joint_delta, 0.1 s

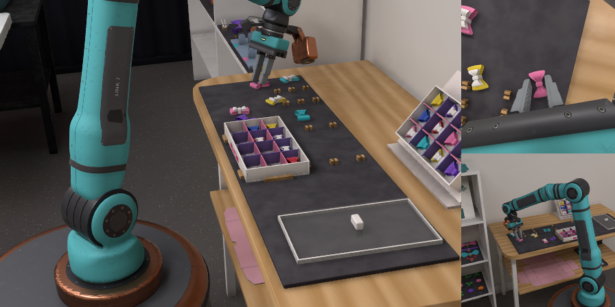R joints -58 9 108 4 84 9, 353 489 33, -25 -27 -93, -74 68 0, 25. Camera 676 -1183 658, -22 87 -45, 97 22 -5

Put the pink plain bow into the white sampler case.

R500499501500500500497
